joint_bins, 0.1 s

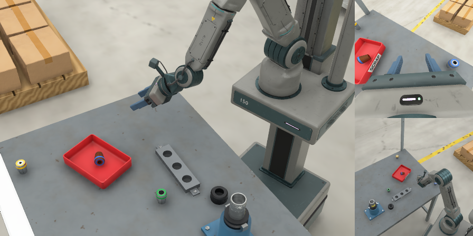R joints 12 26 -8 129 -109 34 -30, 491 -282 98, 31 -71 -63, -92 -39 0, 62. Torso joints 512. Base. Camera 1307 595 1096, -56 -48 -67, -65 76 0

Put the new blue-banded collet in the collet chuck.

130 126 126 137 125 134 138 144 128 128 128 128
